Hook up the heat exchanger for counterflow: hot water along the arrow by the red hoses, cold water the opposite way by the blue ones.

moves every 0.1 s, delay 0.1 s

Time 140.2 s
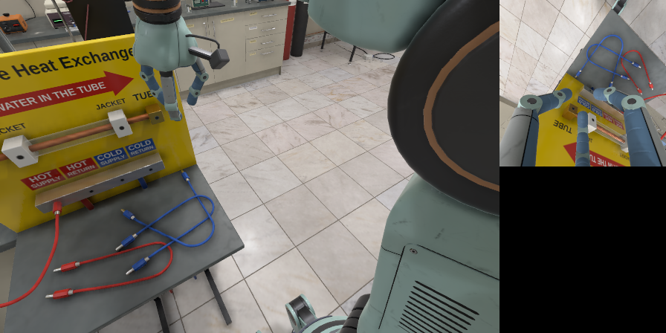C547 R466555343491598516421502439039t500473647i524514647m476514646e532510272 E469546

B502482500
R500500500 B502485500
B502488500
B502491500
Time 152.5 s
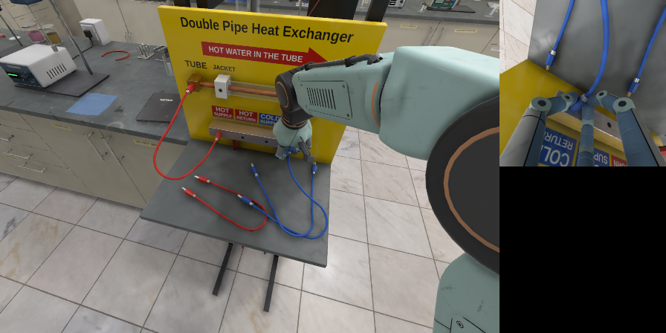C549 R529613366509595531402503519010t500484647i512507643m502509640e545523269 E514549

R501502512
R500501508
R500501502
R499501498
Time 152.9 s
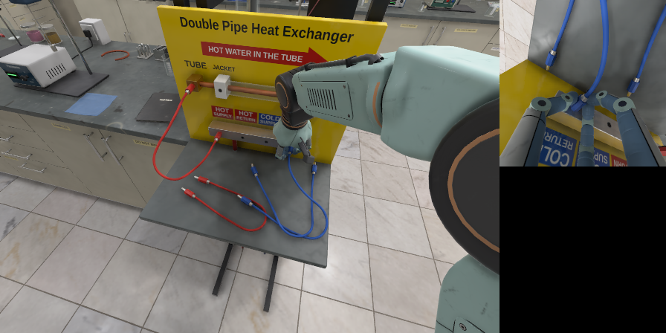C549 R528613365509594532402502519010t500484647i511507643m501509640e545521267 E514549

R499501498
hold
hold
R500501501t500535475i468480470m524481474
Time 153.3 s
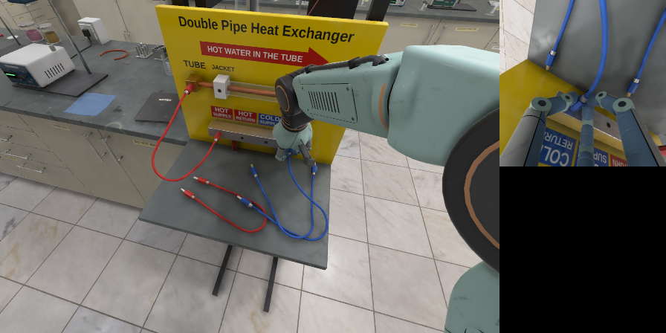C549 R528613364508594533402502518009t500484647i510507643m501509640e545521265 E514549

R500501502t500519488i483489487m509491491
R499501501t500497498i504501501m487504504
R499500498t500489500i513506503m479509506
R497496488t500488500i515507504m476510507
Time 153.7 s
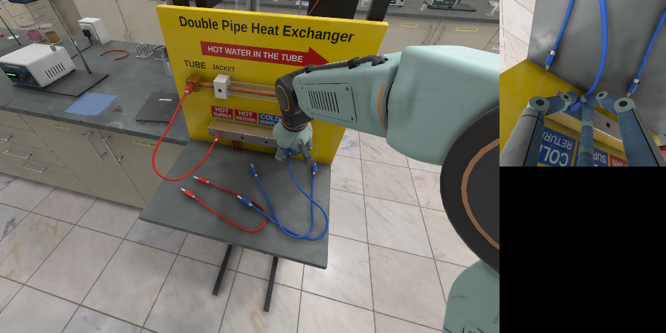C549 R528613363508594533402502518017t500480646i513509644m494512642e545521265 E514549

R492490479500499500500i514507503m476508506
R482484478498493500500t500497500i505503501m486499502
R473481484497485500500t500501500m497496500
R464490497496477499500i498499500m503496499
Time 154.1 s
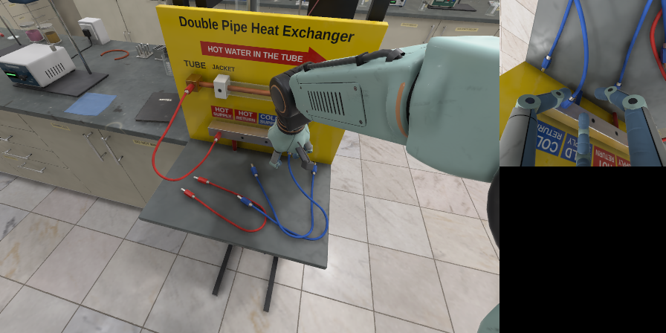C549 R521606355505595532400503507043t500472646i525515647m472516647e545517258 E514549

R459503508495473499500
R461517512496475499500
R469526510497479500500
R483526505498488500500
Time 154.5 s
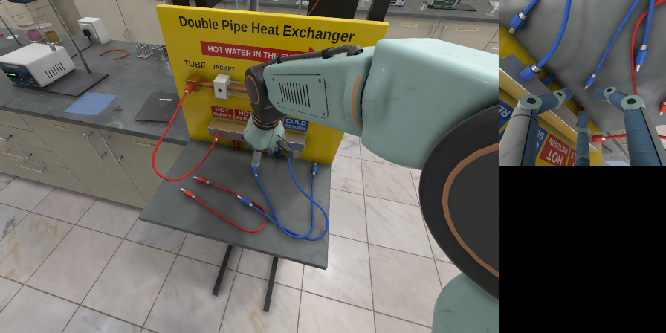C549 R505612359496597526405504471039t500473646i524514647m476514646e539523266 E514549

R495521502
R500513500
R501508500
hold
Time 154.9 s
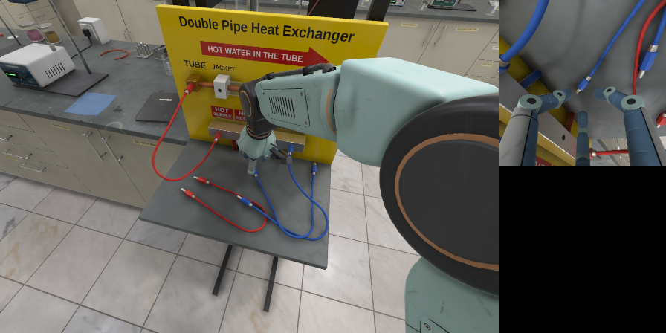C549 R503619359495597525406504467039t500473646i523514647m476514646e538525269 E514549

hold
hold
R501507499498497500500
R501516498497495499500
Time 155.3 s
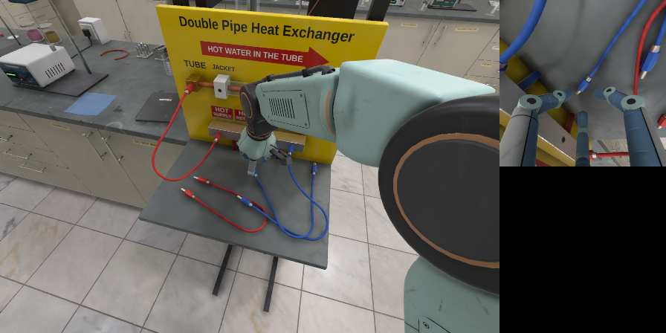C549 R503620359495597524406503466039t500473646i523514647m476514646e538525270 E514549

R501521499497495499500
R500521499498497500500
R500518499499498500500
R500513500
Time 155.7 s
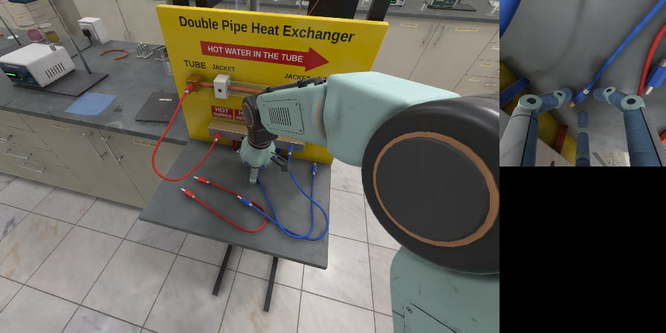C549 R503629358494598521408503461039t500473646i523514647m476514646e537528273 E514549

R500507500
R500503500
Ri502501501
Ri503501501
Rt500505500i498498501m504498500
R500503501
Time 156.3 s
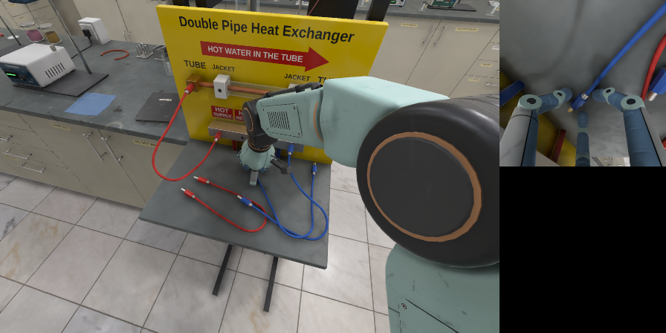C549 R503630358494598520408503460037t500473646i522513646m476514646e537529274 E514549

R500504501t500505500m504498500
R500505501t500505500i498498501m504498500
R500505500t500505500i498499501m504498500
R500506501t500505500i499499502m504498500
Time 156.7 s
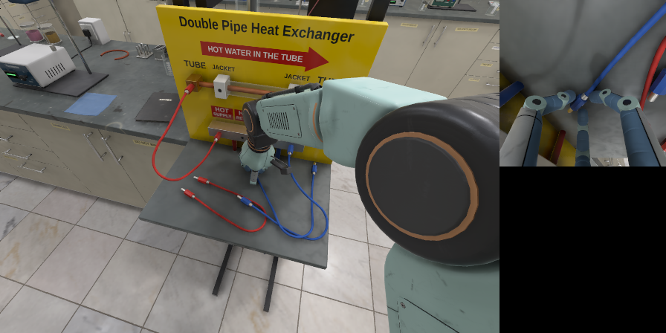C549 R503631358494598520408503460023t500480647i515509645m482511646e537529275 E514549

R500507501t500505500i500499502m504498500
R500507501t500499500i505502502m501499500
Rt500509496i494495497m511493494
R499508501t500518490i483489489m522486485
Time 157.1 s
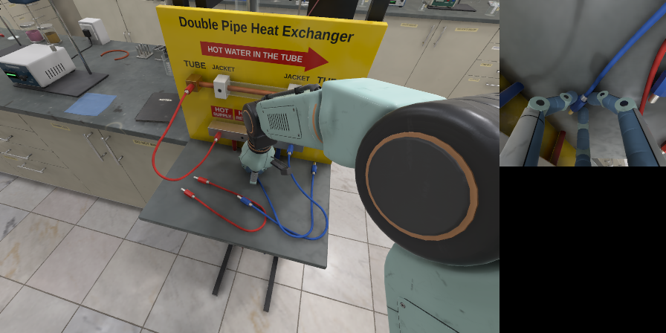C549 R504631359494598521408503460019t500482646i513509644m484511647e536529275 E514549

Rt500525486i475484482m528482479
Ri478485483m523483482
Rm517484485
hold
hold
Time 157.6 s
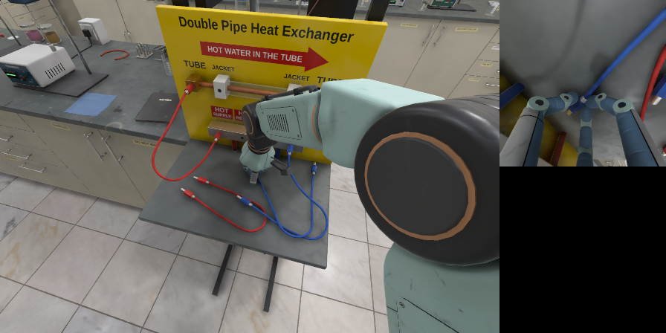C549 R504631359495598521408504461009t500484645i507508642m496509641e536529275 E514549

R499497498499504501500
R500486495499508501500
R502472494500514501500t500522488i483486487m514485488
R505464494500520501500t500517492i488489492m509488493
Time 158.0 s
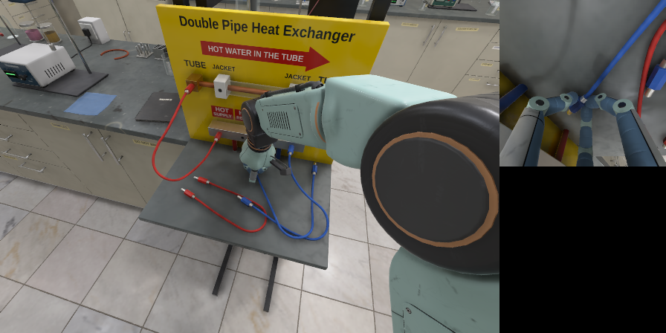C549 R504626357497598521404503472009t500484645i507508642m496510641e537526271 E514549

R507466499501524500500t500518491i487489491m510487492
R507474503501525500500t500521489i484487488m513485489
R505482504500521500500t500524487i481485485m516484486
R503488504500515500500t500519490i486489490m510487491
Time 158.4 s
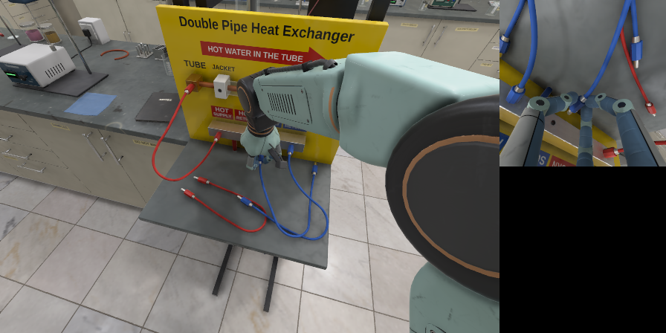C549 R507614357504597522400503506009t500484646i508508643m496509642e538524268 E514549

R502494502500508500500t500518491i487489491m509487492
hold
Rm510487492
hold
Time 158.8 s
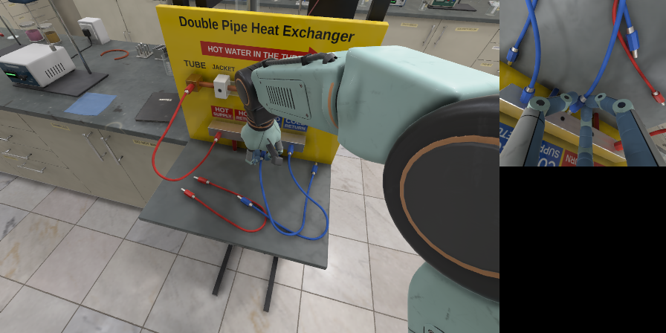C549 R508612358505597522401503513009t500483646i508508643m496509642e538524268 E514549

R500500501
R502500508499502500500
R504501514498503501500
R503502514498502501500
